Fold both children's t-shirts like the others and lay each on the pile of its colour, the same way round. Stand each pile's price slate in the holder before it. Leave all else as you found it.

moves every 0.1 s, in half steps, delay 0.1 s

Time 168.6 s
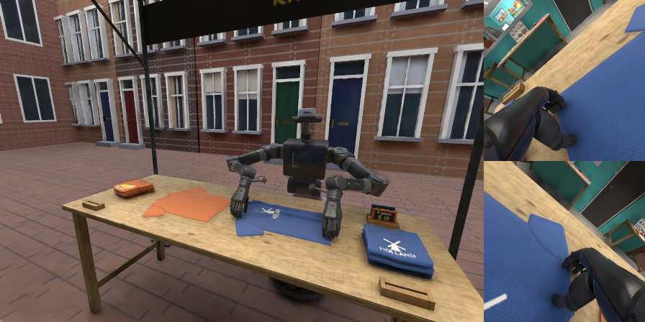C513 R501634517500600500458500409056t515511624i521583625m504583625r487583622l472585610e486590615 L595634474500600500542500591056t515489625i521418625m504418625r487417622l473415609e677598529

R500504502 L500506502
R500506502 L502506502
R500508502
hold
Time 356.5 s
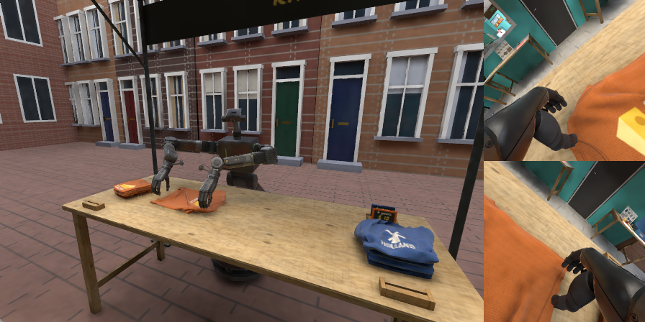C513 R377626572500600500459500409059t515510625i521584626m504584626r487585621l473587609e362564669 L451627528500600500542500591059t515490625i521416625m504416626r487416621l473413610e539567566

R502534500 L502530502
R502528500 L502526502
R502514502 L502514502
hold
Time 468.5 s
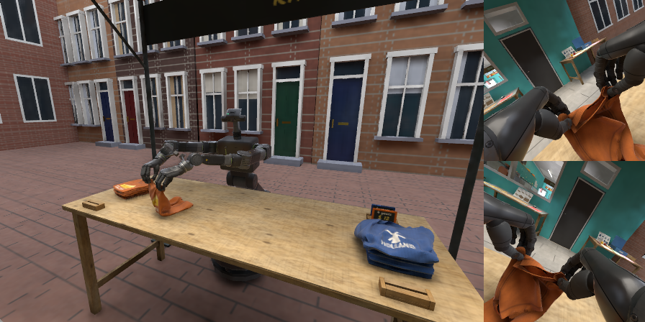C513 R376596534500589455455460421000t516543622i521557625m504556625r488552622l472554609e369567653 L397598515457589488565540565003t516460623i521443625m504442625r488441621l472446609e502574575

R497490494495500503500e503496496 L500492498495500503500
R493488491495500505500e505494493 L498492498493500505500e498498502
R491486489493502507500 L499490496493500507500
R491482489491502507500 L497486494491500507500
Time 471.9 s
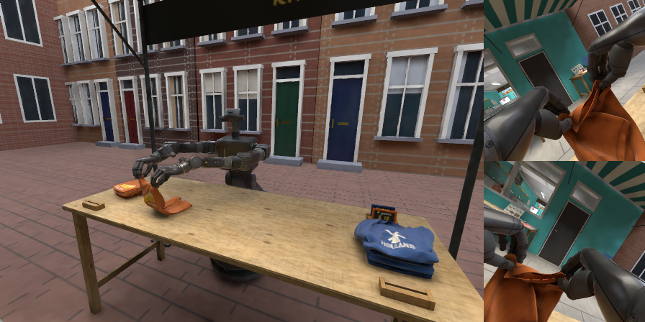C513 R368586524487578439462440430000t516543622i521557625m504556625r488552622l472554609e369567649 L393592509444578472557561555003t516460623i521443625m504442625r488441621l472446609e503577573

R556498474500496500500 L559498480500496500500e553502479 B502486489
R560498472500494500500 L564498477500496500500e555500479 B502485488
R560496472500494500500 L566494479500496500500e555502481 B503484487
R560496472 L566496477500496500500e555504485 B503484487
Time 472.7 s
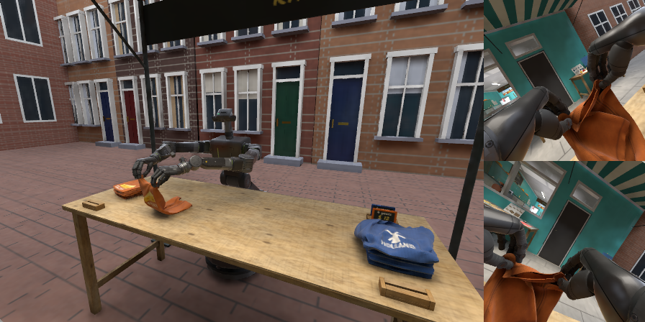C513 R368586524487578439462440430000t516543622i521557625m504556625r488552622l472554609e365568648 L393592509444578472557561555003t516460623i521443625m504442625r488441621l472446609e505578568

R552498477500496500500 L555498481500496500500 B502487489
R547498478500496502500 L549500483500496500500 B502488490
R541498481500496502500 L545498484 B502489492
R534498485e523496479 L536496489500498500500 B501491494
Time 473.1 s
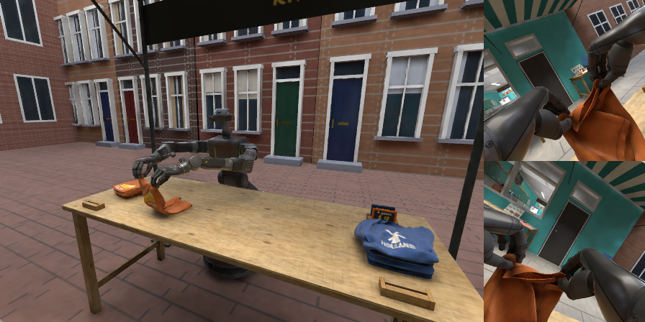C513 R368586524487578439462439430000t516543622i521557625m504556625r488552622l472554609e364568648 L393592509444578472558561554003t516460623i521443625m504442625r488441621l472446609e505579568

R526496489500498500500 L529496492 B501493495
R519494495 L521496497500498500500 B501495496
R512496498 L512496498
hold
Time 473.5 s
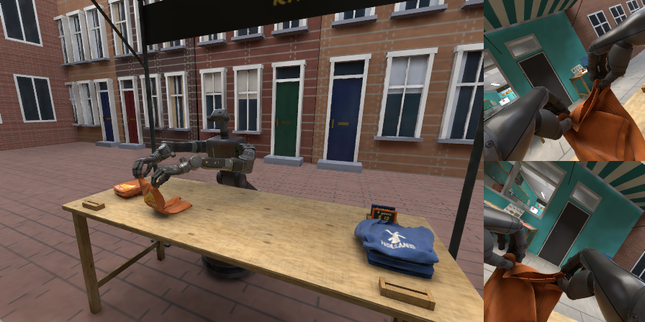C513 R368586524487578439462439430000t516543622i521557625m504556625r488552622l472554609e364567648 L393592509444578472557561555003t516460623i521443625m504442625r488441621l472446609e505579568

hold
hold
hold
hold
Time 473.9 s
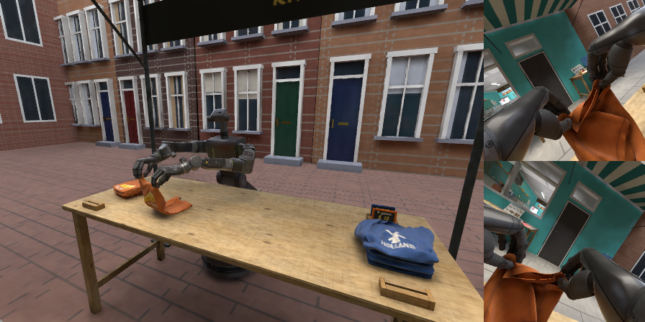C513 R369586524487578439462439430000t516543622i521557625m504556625r488552622l472554609e364567647 L393592509444578472557561555003t516460623i521443625m504442625r488441621l472446609e505579568

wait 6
R495502495495500503500 L493500495495500503500
R488508488493500505500 L484502486493500505500
R482514483491500507500 L480506481491500507500
R482512483489500507500 L480506481491500507500
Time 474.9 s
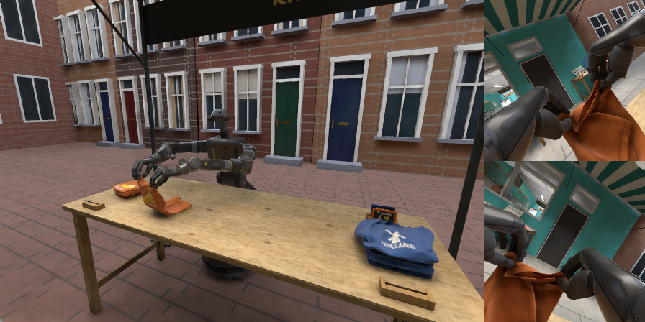C513 R366588521484576437464436433000t516543622i521557625m504556625r488552622l472554609e366570646 L391592506442575469556564552003t516460623i521443625m504442625r488441621l472446609e502581569

R484514484489500507500 L482508481491500507500
R486514486491500507500 L482506483491500507500
R486516486491498507500 L482508483491500507500
R486518484491498505500 L482510481491498507500
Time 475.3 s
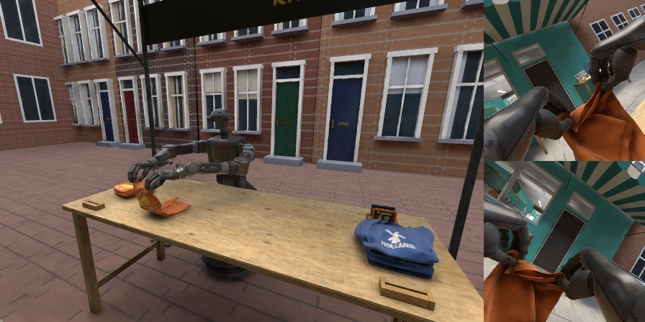C513 R363591517481570432467430437000t516543622i521557625m504556625r488552622l472554609e368575644 L387594501438571465553570548003t516460623i521443625m504442625r488441621l472446609e497583570

R484520484491500505500 L481514479491500505500
R482520481491500505500 L481518479493500505500
R482524481493500505500 L481518479493498505500
R482522483493502505500 L482522481493498505500
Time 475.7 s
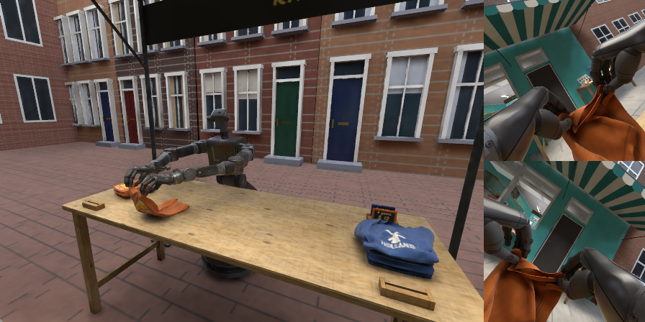C513 R359597512479566428470425441000t516543622i521557625m504556625r488552622l472554609e373581641 L382599495436566461550574545003t516460623i521443625m504442625r488441621l472446609e488581571

R488520486491502505500t500507498i500493498m500498499 L486516482491500507500
R491516489493500505500t500504498i500494498m500499499 L490508486491500505500
R495512495r500499500l500499500 L494504497
R497500504500500500500t500504499m500499500 L499498504502498498500
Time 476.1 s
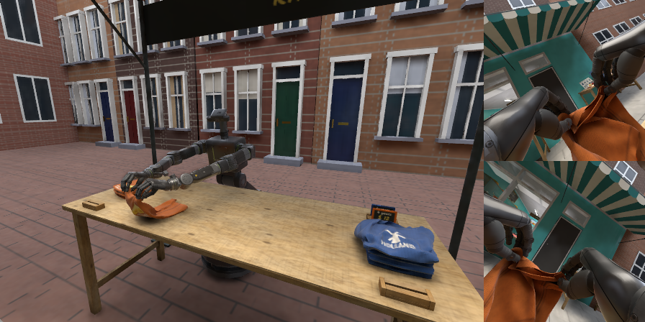C513 R357600509477563426472423443000t516542622i521557625m504556624r488552622l472554609e379585638 L380601492434563458548578541003t516460623i521443625m504442625r488441621l472446609e479579575

R505494511505500495500 L507496511507500495500
R510492518509502491500t500505499 L510494518509500491500
R513492520514500490500 L513492520512500490500
R515494524514500490500 L515494524514500490500
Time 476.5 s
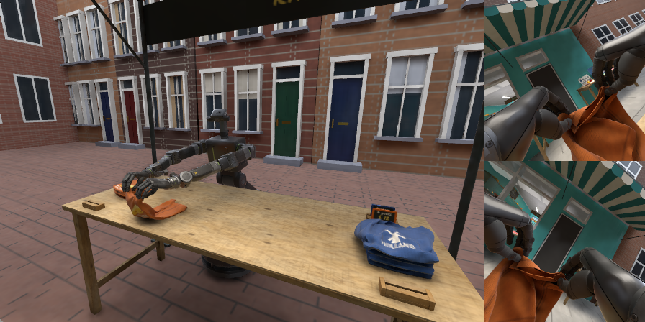C513 R359600511480568430468428439000t516543623i521557625m504556625r488551622l472553609e375582639 L381601494437568463551572546003t516460623i521443625m504442625r488441621l472446609e482574574

R517492525514500490500t500507497i499493498m500498499e478470511 L515492526514500490500t500492498i500506498m501504499
R517494525514500490500t500505498i499494498e482468510 L515494526514500490500t500494498i500505498m500503499
R515490522516500490500t500507497i499493498e489470507 L513492524514500490500t500492497i500506498m500504498
R513490522516500490500t500505498i500494498e493474505 L515490522514500490500t500493497m500504498
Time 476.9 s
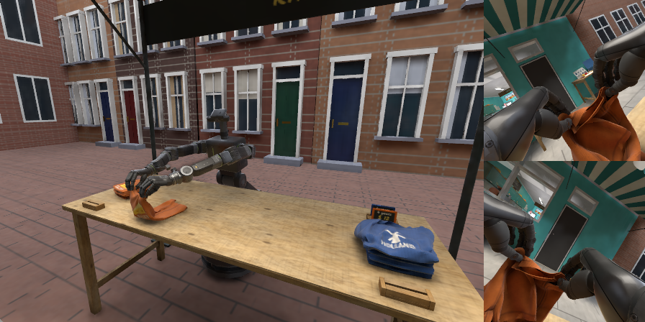C513 R362599516486577438462437432000t516542623i520557625m504555625r488551622l472553609e371576642 L384600498443577470557563553002t516460623i521443625m504442625r488441621l472446609e484563573

R513488520514500490500t500507498i500493498 L515490522514500488500t500493498e481438522
R511488520514500490500t500506498i500494498 L515486520514500488500t500492497e483450520
R513488520514500490500 L513490520514500490500t500493498e492468513
R514490518514498490500r500499500l500499500 L512490518514500490500e493480507
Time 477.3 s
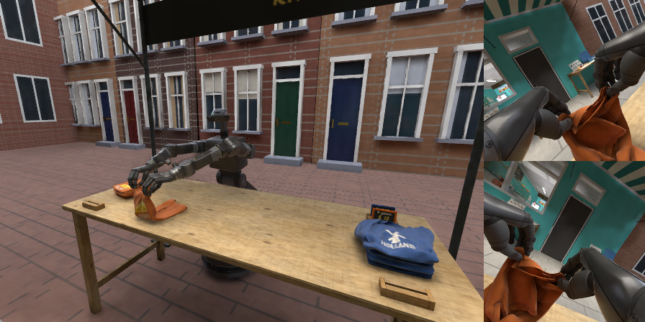C513 R365598520492583445458447426000t516542623i521556625m504555625r488551622l472553609e369571643 L387599502449583478561553559003t516460623i521444625m504442625r488441621l472446609e483553577

R512490518514500490500 L512492516516500490500e495488503
R512490518514500490500 L512490514514500490500e499490504
R512494518512500490500 L512496514514498490500e500496502
R512496516511500491500 L510496514512498490500
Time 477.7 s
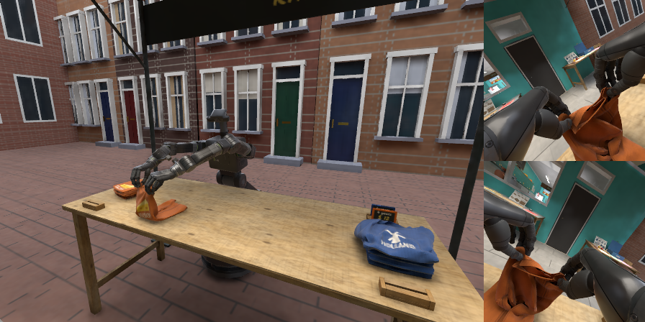C513 R368597523498588453455457422000t516542623i521556625m504555625r488551622l472553609e369568644 L389598504455588486564543563003t516461624i521444625m504442625r488441621l472446609e483549577

R510500516511500491500 L508500515511500491500
R510504516514500490500 L508504515511500491500
R508506515514500490500 L509506511513500492500
R510508514511500491500 L509506511512500490500
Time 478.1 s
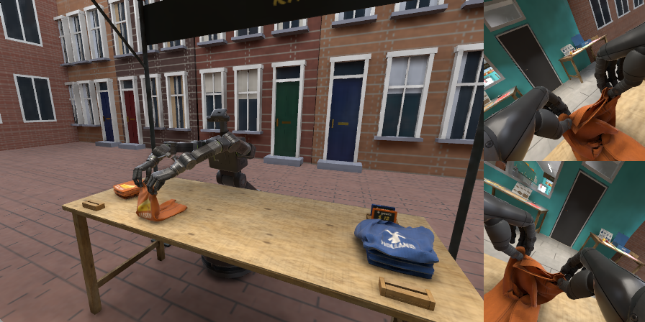C513 R369598525503592460452466419000t516542623i521556625m504555625r488551622l472553609e369567644 L391599506460591492566534566003t516461624i521444625m504442625r488441621l472446609e482548578

R509510511511500491500 L509510511512500490500
R508514513511500491500 L508510513511500491500
L507508509509500493500
R501502506502500498500 L503502506
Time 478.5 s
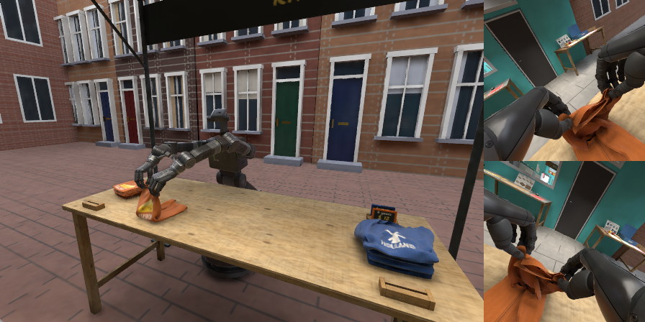C513 R371601527508594466451474417000t516542623i521556625m504555625r488551622l472553609e370568643 L393602508466594500568525569003t516461624i521444625m504443625r488441621l472446609e481549579

hold
hold
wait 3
R501498504 L497496504
R501498506 L495496503
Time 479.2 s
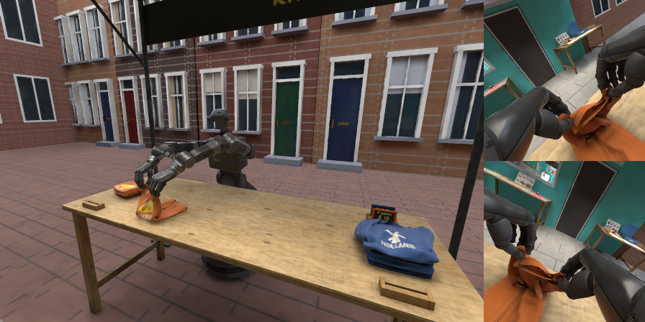C513 R371601527508594467451475417000t516542623i521556625m504555625r488551622l472553609e370568643 L392602508466594500568524569003t516461624i521444625m504443625r488441621l472446609e481549579

hold
R499496504
hold
hold
hold
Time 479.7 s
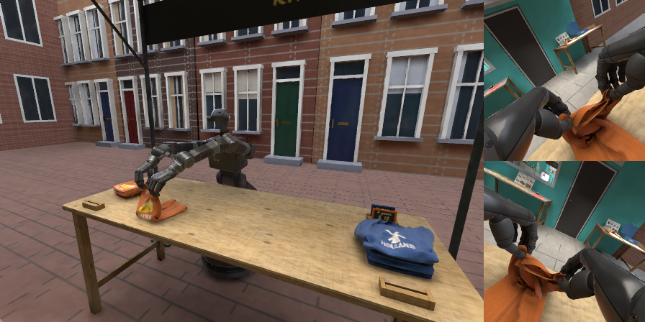C513 R371601528508594467451475417000t516542623i521556625m504555625r488551622l472553609e369568643 L392602509466594500568524569003t516461624i521444625m504443625r488441621l472446609e480549579

R501498504 L501498504498500502500
R507504509498500502500 L507504507495500503500
R512510514493500505500 L514510512493500507500
R518516517489500509500e477504517 L520514517491500509500
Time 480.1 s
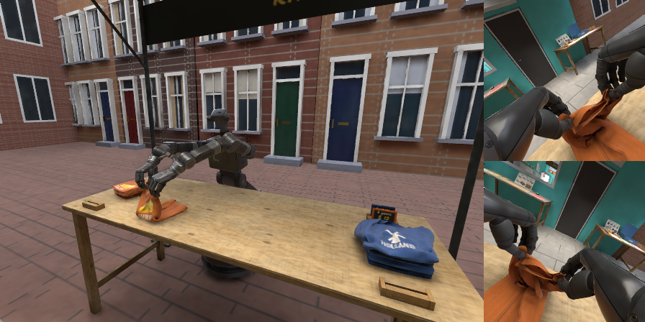C513 R372602529507593465451472417000t516542623i521556625m504555625r488551622l472553609e367568645 L393603509464593498568528568003t516461624i521444625m504443625r488441621l472446609e483547578

R522520519489498509500e477506519 L522516519488500510500
R523522523486498510500e477512517 L523520521486500510500
R523524525486500510500e479518517 L525522524484500512500
R524526528486500510500e479522517 L526526528486500512500
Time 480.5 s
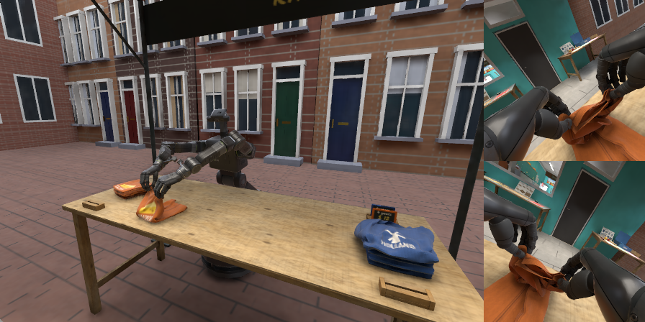C513 R376606532500590456454461420000t516542623i521556625m504555625r488551622l472553609e362570649 L397607513457590489565539565003t516461624i521444625m504443625r488441621l472446609e493545576

R526526528487500508500e482526516 L526526528488500510500
R526528528489500509500e486528512 L524526528489500509500e545524482
R524524528491500507500e491524509 L522522527491500507500e545530482
R524524530493500505500 L522524527493500505500e547538482
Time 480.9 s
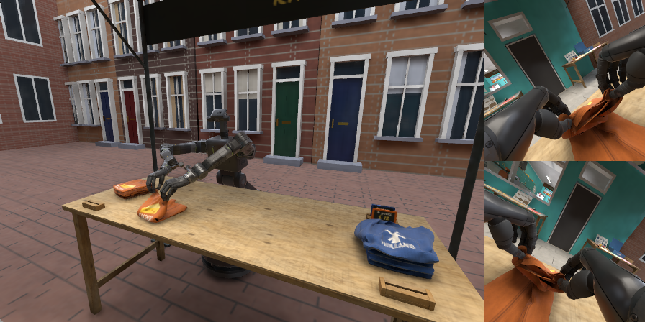C513 R381612537495586449457452424000t516542623i521556625m504555625r488551622l472553609e359575652 L402613518452585481562549562003t516461624i521444625m504443625r488441621l472446609e503548573

R522524529493500505500 L520522527493502505500e540534485
R520520527493500505500 L519520525493502505500e540538487
R519522525495498503500 L517520525495500505500e536538489
R515510522494498503500 L515512520495500505500e532536490
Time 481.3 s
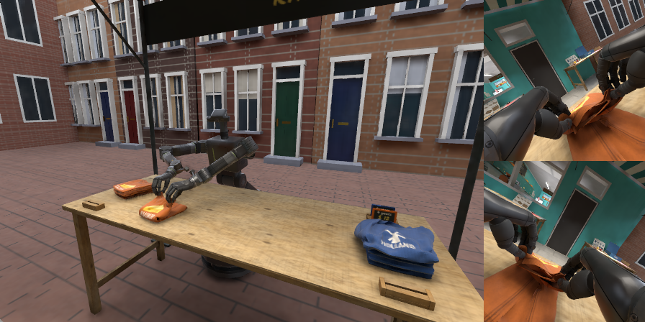C513 R386617543492583445459447426000t516542623i521556625m504555625r488551622l472553609e357578654 L406618523448582477560554559002t516461624i521444625m504443625r488441621l472446609e511554571

R513518522 L513518520e523530493
R506506513498500502500 L507508511498500502500e513520496
Le504508499
hold
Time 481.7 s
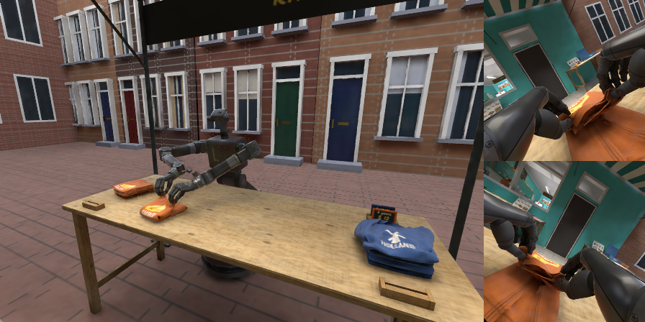C513 R387618545492582443460445427000t516542623i521556625m504555625r488551622l472553609e356581655 L408620524447582476559555558002t516461624i521444625m504443625r488441621l472446609e515559570

hold
hold
R500498502
L499496504
R498500502
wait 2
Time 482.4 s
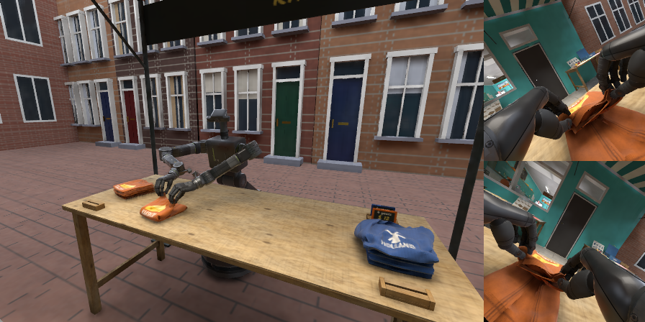C513 R387619545492582444460446427000t516542623i521556625m504555625r488551622l472553609e356581655 L407620525447582476559555558002t516461624i521444625m504443625r488441621l472446609e515558570

R500498502
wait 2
Le500510498
Le513528496
Le521542495
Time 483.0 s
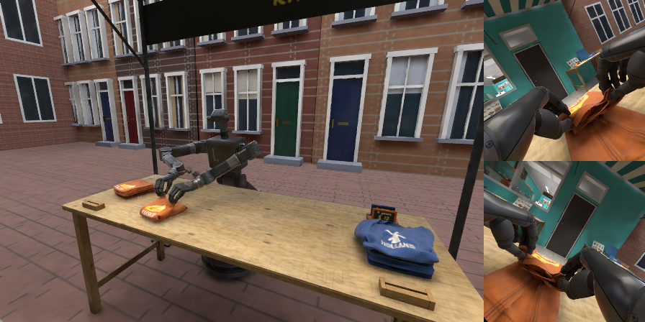C513 R387619545492582444460445427000t516542623i521556625m504555625r488551622l472553609e356581655 L407619525447582476560555558002t516461624i521444625m504443625r488441621l472446609e516560569

Le523548495
Le517552494
Le517552496
Le512550498
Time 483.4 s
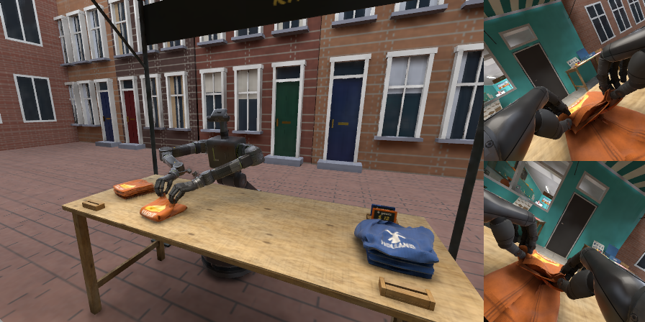C513 R387619544492582444460446426000t516542623i521556625m504555625r488551622l472552609e356581655 L407620524447582476560555558002t516461624i521444625m504443625r488441621l472446609e520570568

Le510550499
Le510554501
Le508554503
Le505554505
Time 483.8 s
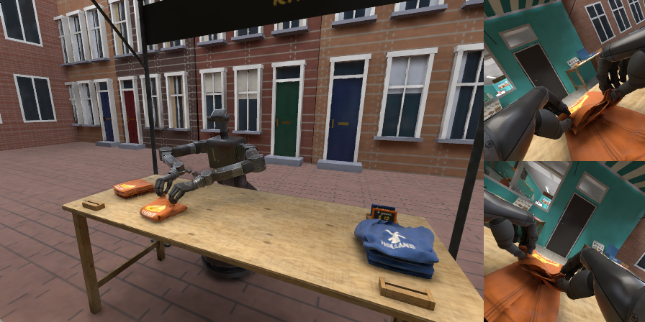C513 R387619544492582444460445427000t516542623i521556625m504555625r488551622l472553609e356581655 L407619525447582477560555558002t516461624i521444625m504443625r488441621l472446609e523580569

Le503558506
Le501554508
L500498502
hold
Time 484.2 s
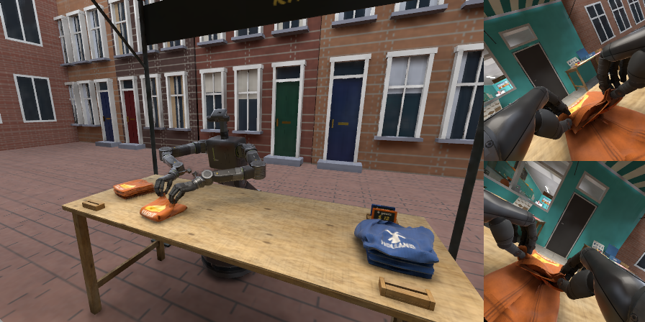C513 R387619544492582444460445427000t516542623i521556625m504555625r488551622l472552609e356581655 L408620524447582476559555558002t516461624i521444625m504443625r488441621l472446609e524590570

hold
hold
R501498504502502500500 L499498504500500498500
R501500506505502497500 L501500506505500497500
R503502506507500495500 L503502506507500495500
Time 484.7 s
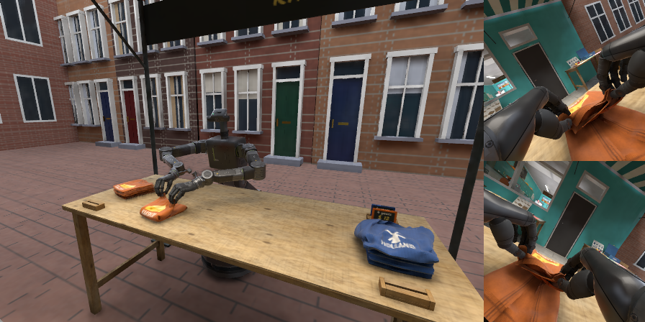C513 R387619545492583445458448426000t516542623i521556625m504555625r488551622l472553609e356581655 L408620525448583478560553559002t516461624i521444625m504443625r488441621l472446609e524589570

R501504508509500493500 L503502506509500493500
R503504508509500493500 L503504508509500491500
R503504508509500493500 L503504508509500491500
R501506508509500493500 L503506508510500489500
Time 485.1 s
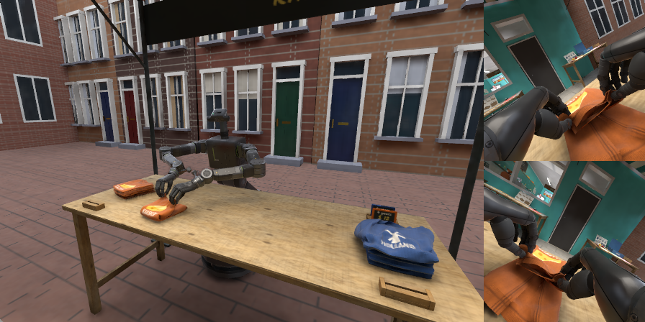C513 R388621546496587451456455422000t516542623i521556625m504555625r488551622l472553609e356580655 L409622526453587484563546563002t516461624i521444625m504443625r488441621l472446609e523585569

R501506508511502491500 L503504506509500491500
R503506506511502491500 L503504508511502491500
R503504506511500491500 L503506506512500490500
R503506506511500491500 L503504506512500490500
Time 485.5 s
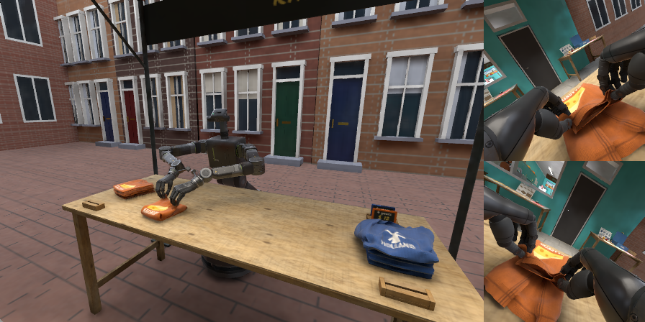C513 R389623548502591458453464419000t516542623i521556625m504555625r488551622l472553609e357579655 L409624527459591491566536566002t516461624i521444625m504443625r488441621l472446609e521581569

R501506508512500490500 L503506506512500490500
R501506506512500490500 L501504506514500490500
R499506506514500490500e505488493 L501506506514500490500
R501508506514500490500 L501506506514500490500
